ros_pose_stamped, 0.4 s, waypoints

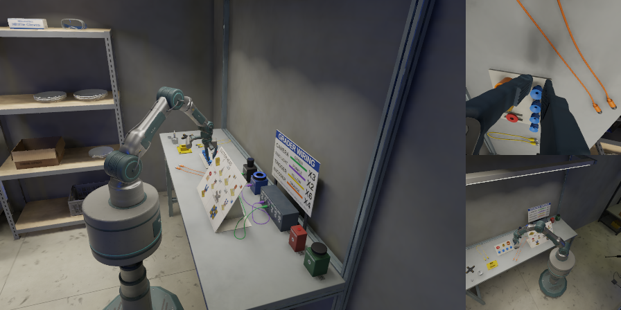R 392 573 93, 8 20 -98, -99 -10 -10, 21. Base. Camera 467 -1185 957, 4 90 -43, 100 -3 3
pose: {position: {x: 0.3924, y: 0.5732, z: 0.0933}, orientation: {x: -0.740, y: 0.664, z: 0.038, w: 0.099}}
gripper: {position: 0.0207}
base: {forward: 0.0000, left: 0.0000, turn_left: 0.000}

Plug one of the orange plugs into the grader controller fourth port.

pose: {position: {x: 0.3092, y: 0.6012, z: 0.0879}, orientation: {x: -0.869, y: 0.494, z: 0.019, w: 0.016}}
base: {forward: 0.0000, left: 0.0001, turn_left: 0.000}
